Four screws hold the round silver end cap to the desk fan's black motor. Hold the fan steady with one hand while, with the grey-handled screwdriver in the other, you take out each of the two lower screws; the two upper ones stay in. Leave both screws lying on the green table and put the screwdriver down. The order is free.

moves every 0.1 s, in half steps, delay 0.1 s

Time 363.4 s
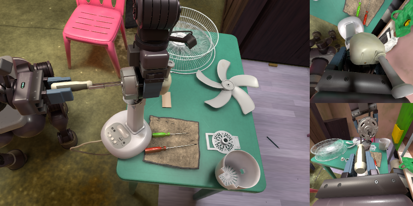C559 R463607320597504523523498403025e338605274 L508601322498597477524478405074e488531412

R497498508609504525500
R498498505583504519500
R499498503554502511500
R500498500526502505500
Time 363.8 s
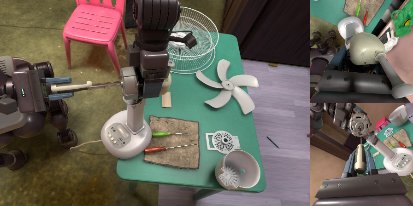C559 R462606321597504524515568428025e336613281 L508601322498597477524478405074e488531412

hold
R498498501500500500500
hold
hold
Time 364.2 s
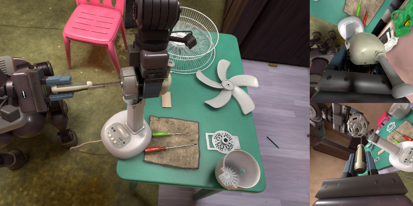C559 R462606321597504523512576437025e336614282 L508601322498597477524478405074e488531412

R504498500
R510498503
R510498504 L493496498
R509498505497500499500 L490494497498500507500
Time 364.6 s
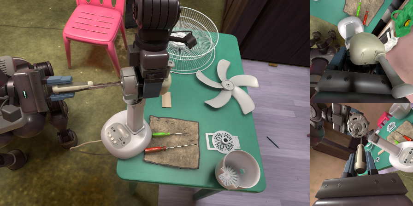C559 R463606321597504523512576436025e337614282 L508601322498597477524478405074e488531412

R508498503479498495500
R507500502455498490500
R509500501429498483500e514470481
R508500499408496479500
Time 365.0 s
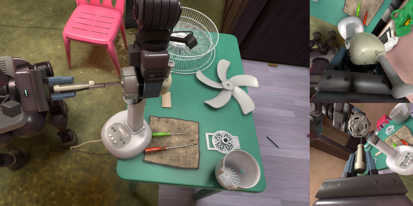C559 R464606321597504524515565426025e337612281 L508601322498597477523478405074e488531413

R509498496391494475500
R509498496383494471500
R508496499380496470500
R507494497379496471500e522442474
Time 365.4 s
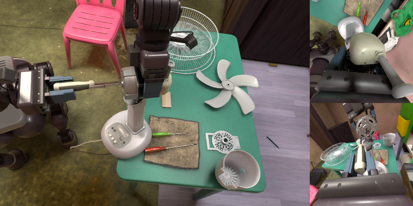C559 R464607320597504524524497403025e339604275 L508601322498597477523478405074e488531413

R507494497379496471500
R507492497379496471500
R508492499379496471500
R507490497379496471500e538408481
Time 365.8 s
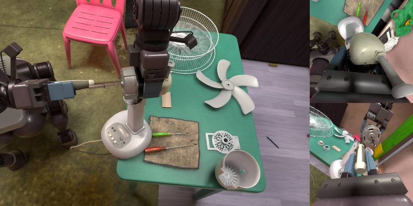C559 R464606319597504523517421441025e343592269 L508601322498597477523478405074e488531413

R507490497378496469500e543398489
R508490499378496469500e547394499
R507492502378496469500e549394511
R508492503380496468500e552396522
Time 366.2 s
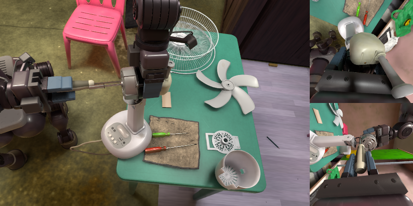C559 R464605319597504524499403523025e350572266 L508601321498597477523478405074e488531412

R508492503380496470500e553400535
R507492506380496470500e552408544
R507496508392498472500e550424549
R506498509411498477500e543442548 Le500496494
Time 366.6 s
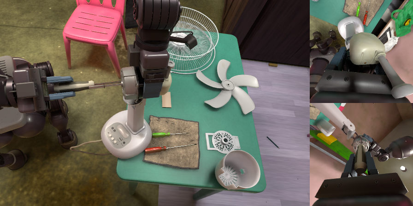C559 R464604320597504524480455587025e360551271 L508601322498597477523478405074e488531412

R499498503447498487500 L492494497500498506500
R490498497486498497500 L495494498
R491498493542502509500 L496496500500498504500
R494500490587504519500e461560455
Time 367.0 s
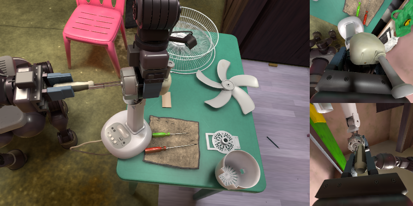C559 R463604320597504524477495597025e364543276 L508601321498597477524478405074e488531412

R497500488611504525500e454580454
R499500492614504526500e452588461
R500502496614504526500e451596470
R499504496615504525500
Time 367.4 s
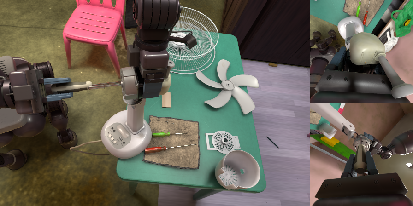C559 R463604319597504523486430570025e355557267 L508601322498597477524478405074e488531412

R497504499615504525500e455602490
R497504499614504526500
R499504503614504528500
R499506503616506527500
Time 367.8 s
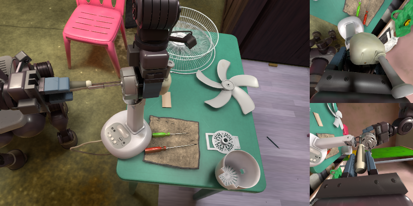C559 R463605318597503523505400495025e346578265 L508601321498597477524478405074e488531412

R498504505615506525500e474582526
R498504505614504526500
R498504507614504526500
R498504507614504526500 L497496499
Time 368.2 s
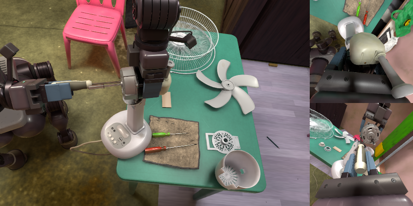C559 R463606319597504523520439423025e340595269 L508601321498597477524478405074e488531412

R498500507614504526500
R498498505614504526500
R496498506614504526500e490540528
R498498505608504524500
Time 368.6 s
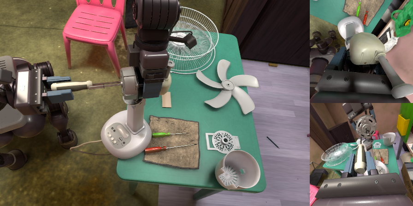C559 R463606320597504523522520405025e337607276 L508601321498597477524478405074e488531412

R499498503583504519500
R499498503553502513500
R498498501526502505500
hold
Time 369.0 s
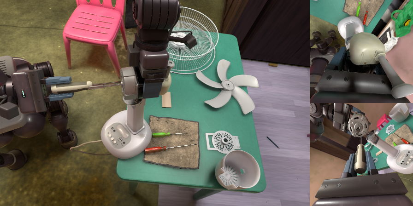C559 R462606321597504524513574434025e336613281 L508601321498597477524478405074e488531412

R498500501500500500500
R500498500
hold
R500500500500500500500
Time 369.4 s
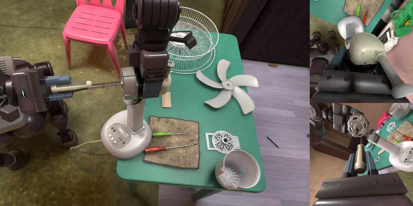C559 R462606321597504524512576436025e336613281 L508601321498597477524478405074e488531412

hold
R502500499
R506500500
R510498503 L496496500
R510498504 L493496498500500506500
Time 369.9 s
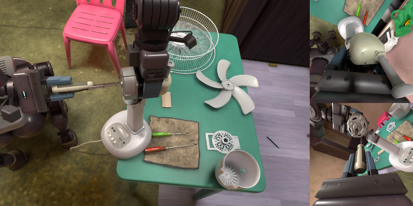C559 R463606321597504524512576436025e336613281 L508601321498597477524478405074e488531412

R509498505488500496500 L490494497500498506500
R508498503468498491500
R507498502443496486500
R509498501419496481500
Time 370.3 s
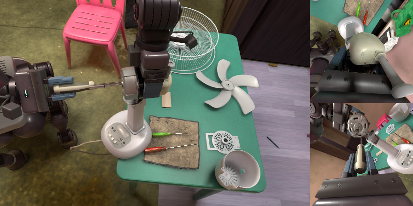C559 R464606321597504523514569429025e337612281 L508601322497597477523478405074e488531412

R509498501398496476500e518458474
R508498499386494472500
R510496498381494472500
R508496499379494471500
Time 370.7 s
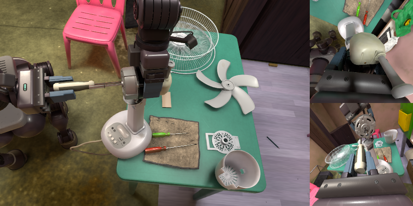C559 R464606320597504523523508403025e339605275 L508601322497597477523478405074e488531412

R508494499379494471500e524436473
R508492499379494471500
R508492499379494471500
R508492499379494471500
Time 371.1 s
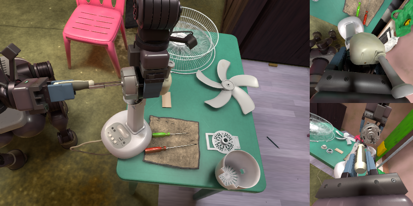C559 R464606319597504523519428433025e342593269 L508601322498597477523478405074e488531412

R506492500379496471500e542400486
R507492502379496471500e549386493
R507492502377496472500e552386505
R507492502377496472500e552392518
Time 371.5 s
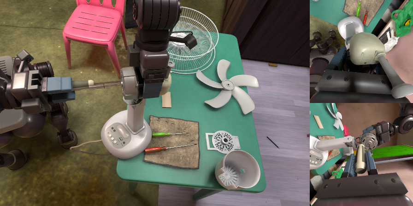C559 R464605319597503523500401512025e349574266 L508601321498597477524478405074e488531412

R508494503379496471500e555394530
R509494505379496471500
R507496508386496472500e552414550
R507498508400498475500e547428554
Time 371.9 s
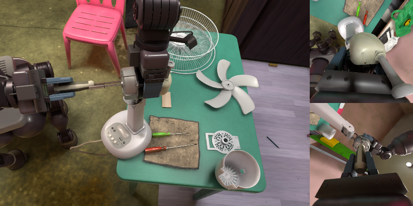C559 R464604320597503524481446582025e359553270 L508601322498597477524478405074e488531412

R502498506429498483500
R494498500465500492500 L493496498500498504500
R491500495514500503500 L495496498
R494500491566502515500e470542462 L497496499
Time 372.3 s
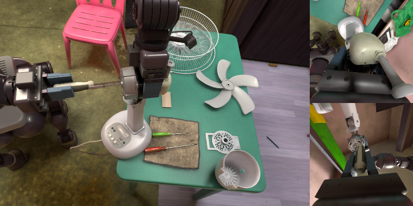C559 R463604320597503523477496597025e365542277 L508601322498597477524478405074e488531412

R497500488602504524500e457568451
R499498492614504526500e452580455
R498500494614504526500e451592463
R499502496614504526500
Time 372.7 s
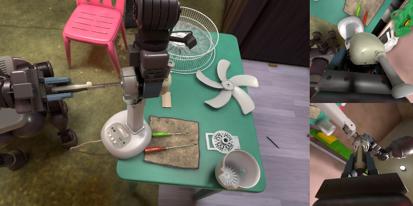C559 R463605319597504523484437576025e357554269 L508601321498597477524478405074e488531412

R499504496616504527500e454600482
R497504499616504527500
R498504501614506526500
R499504503614506526500e465596514
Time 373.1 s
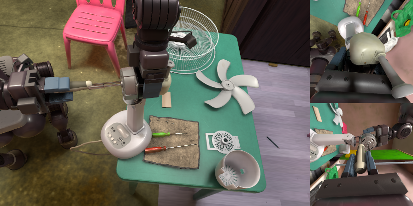C559 R463605318597504523503400505025e348575265 L508601321498597477524478405074e488531412

R498504505614504526500
R498504505614504526500
R498504505614504526500e479570528
R498502505614506526500
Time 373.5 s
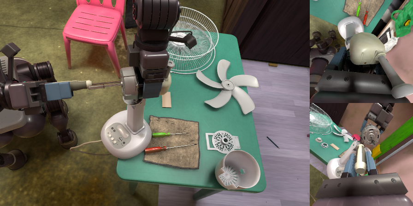C559 R463606319597504523520431430025e341593268 L508601321498597477524478405074e488531412

R498502505614506526500
R498502507614504526500
R498500505614504526500
R498498505614504526500e491536527
